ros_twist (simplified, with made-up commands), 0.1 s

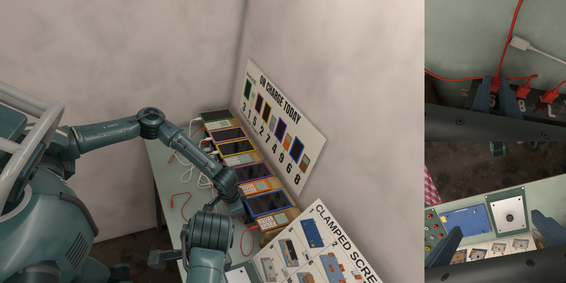R 360 -206 268, 0 0 -100, 0 100 0, 110. L 589 68 35, 32 1 -95, 0 100 1, 15. Base. Camera 257 -406 866, 30 68 -67, 94 -33 9

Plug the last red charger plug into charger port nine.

right_twist: {linear: {x: 0.000, y: 0.000, z: 0.000}, angular: {x: 0.00, y: 0.00, z: 0.00}}
right_gripper: {position: 0.110}
left_twist: {linear: {x: 0.018, y: -0.001, z: 0.001}, angular: {x: 0.00, y: 0.00, z: 0.00}}
left_gripper: {position: 0.007}
cmd_vel: {linear: {x: 0.000, y: 0.000}, angular: {z: 0.00}}
